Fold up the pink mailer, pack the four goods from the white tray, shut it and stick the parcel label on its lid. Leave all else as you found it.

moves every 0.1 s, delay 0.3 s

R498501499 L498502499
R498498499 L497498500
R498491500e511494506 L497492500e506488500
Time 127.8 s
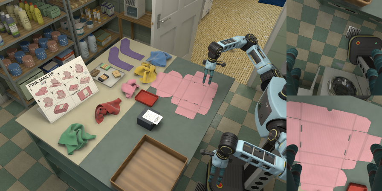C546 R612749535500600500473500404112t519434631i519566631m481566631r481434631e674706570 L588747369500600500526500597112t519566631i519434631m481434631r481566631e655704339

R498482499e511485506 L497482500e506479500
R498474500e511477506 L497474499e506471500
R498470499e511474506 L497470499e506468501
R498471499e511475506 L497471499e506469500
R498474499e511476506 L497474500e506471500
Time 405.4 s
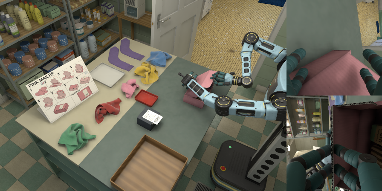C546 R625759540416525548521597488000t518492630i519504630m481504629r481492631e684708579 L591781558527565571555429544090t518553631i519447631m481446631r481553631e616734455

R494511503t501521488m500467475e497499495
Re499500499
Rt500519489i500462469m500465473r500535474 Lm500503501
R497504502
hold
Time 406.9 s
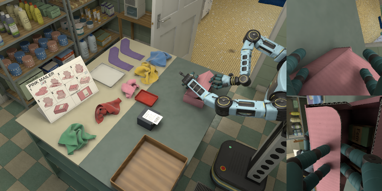C546 R625769540425552542545585474015t519486629i519517634m481517633r481485630e686703580 L592781558527567570564433539090t518553631i519447631m481447631r481553631e616734455

R504516497496500493500t500498501i500502500m500503500r500495501 L506501499499506507500m500502501
R506517497498500495500r500497501 L506501499498507507500
R506519497498500496500r500500501 L507502499497507508500m500501501
R506520497498500496500t500504499i500494499m500493499r500507499 L507503499496508509500
R505519498t500509497i500487496m500487496r500514496 L507503499496508509500
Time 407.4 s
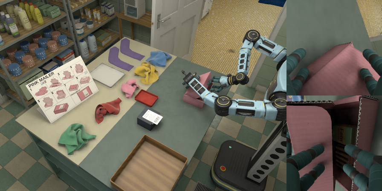C546 R626776539433565537556576468030t519477631i519524631m481523631r481475631e687706582 L594782558526570566573441534090t518553631i519447631m481448631r481553631e616733454

R505518498499500497500t500499500i500501500m500501500r500500501e496507497 L507503499495508509500
R505518497499500497500t500495502i500504501r500495502 L507503499495508509500
R505516497498500497500t500491503m500507502r500491503 L507503499494508509500m500500499
R505514497498500497500t500492502r500492502 L506504499494507509500m500499499
R504510498t500493502r500492502 L505505499494506507500m500498499
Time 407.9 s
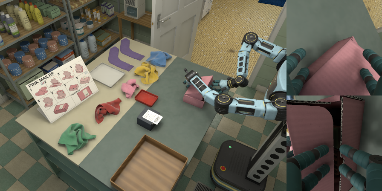C546 R628784538436568536560573467021t519482630i519520630m481519630r481483630e685709581 L596783558524577559583452528090t518553631i519447631m481448632r481553631e616730456

L504504499
Rt500495501r500494501 Lm500499500
hold
Lr500499501
R500499500
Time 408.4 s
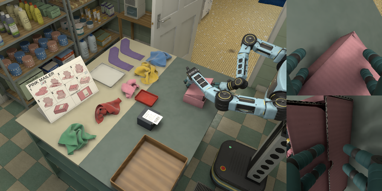C546 R630788537438571535562571465028t519477631i519522631m481522631r481477631e685712581 L597783558522582553588460526090t518553631i519447631m481447631r481554631e616728459

R501499499
R507497496r500496500 L503503499499502503500
R513495492499500499500 L504504499498503504500
R517487490497500494500t500498500 L504504499497503505500
R517479490494500489500t500501500r500499500 L504503500496504505500
R511470494492500486500t500503500r500503500 L505504500494504506500r500498501
R504466498492500486500e516478513 L505504500493505507500
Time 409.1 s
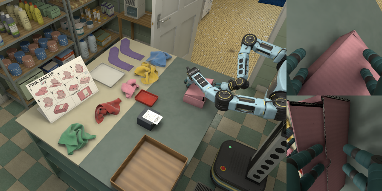C546 R633787535440572534563569465032t519474632i519522631m481522631r481474631e685711581 L597784557521584551589462525090t518553631i519447631m481447631r481555631e617728460

R499464501492500486500t500502499e516478511 L505505501491505509500r500497500
R497465501492500487500 L505505501490505509500
R498474500494500491500r500501500 L505506501489505509500
R499485500 L504506500489504509500
L503504500491503507500
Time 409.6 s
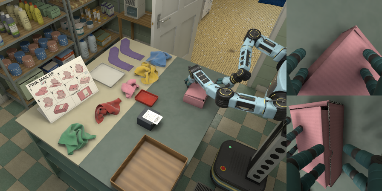C546 R635773534457587525576550457028t519478631i519522631m481522631r481477631e691703585 L598786558516591539594474522090t518553631i519447631m481447631r481553631e618725465

L502504499494502505500r500498501
hold
hold
hold
hold
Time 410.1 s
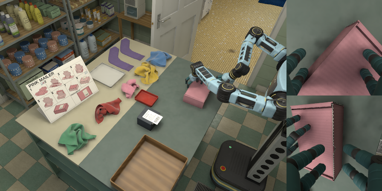C546 R635770534459588523577547456028t519478631i519522631m481522631r481477631e692702586 L599787558511595530596482521090t518553631i519447631m481447631r481554631e621724471

hold
Lr500496501
R500500499
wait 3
R497498507t500501500i500497499m500497499r500504499 L498488501t500488500i500512500m500512500r500486500
R494496516500499500500t500505499i500491498m500491498r500510497 L493472501r500487500
R489494526501494498500t500502500i500496499m500496499r500504499 L486455497t500488500i500512500m500512500r500488500
R488493531502486495500t500506499i500491498m500491498r500509498 L481448489501498500500t500488500i500512500m500512500r500488500
R486493534503473491500t500499501i500504501m500504501r500496501 L476452473506489498500t500488500i500512500m500512500r500488500e481475464
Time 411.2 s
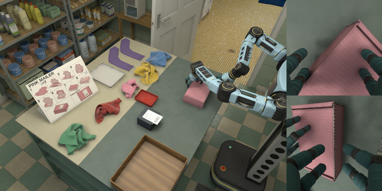C546 R634770536459588523577547457024t519479630i519519630m481519630r481481630e693702587 L598784558511595529596483521073t518544631i519455631m481454631r481545631e622722472

R485493535504462487500t500498501 L473462458511477495500t500488500i500512500m500512500r500488500e471481437
R484492536504454485500 L472474445515468492500t500488500i500512500m500512500r500488500e470489416
R484492535504451484500i500503501r500497501 L473482439517464491500t500493500i500512500m500512500r500488500e479495408
R484492535504450484500 L474487437518464490500t500495500i500505500m500505500r500495500
R485492535505450484500 L475489437518463490500t500496500i500505500m500505500r500495500
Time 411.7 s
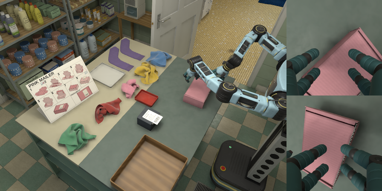C546 R628768550465593511593536492023t519480631i519519630m481520631r481481630e703702594 L588766548506591540590477538038t518526631i519472631m481471631r481529631e614713454

R485492536505449484500 L475489437518463490500t500496499i500505499m500505499r500495499
R485493535505450484500 L475491438518463490500t500492497i500513496m500513496r500487496
R487494530504456486500 L474494438518463491500t500498499i500503499m500503499r500497499
R489495525503463488500 L473498439518463491500t500502501i500498501m500498501r500502501
R492496519503472492500 L472503440518463491500
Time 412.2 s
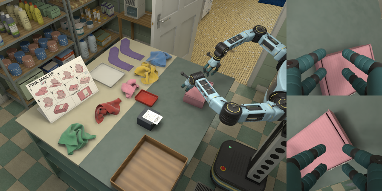C546 R621765565486599499580512559025t519480631i519521631m481521631r481479631e701704594 L576761522489578562555453569019t518518630i519483630m481482630r481518630e613714418

R495497514503479494500 L472507442518464491500
R498498508502488497500 L471512443518464491500
L471515445518464491500i500499500
L470517445518463491500
L470517446518463492500
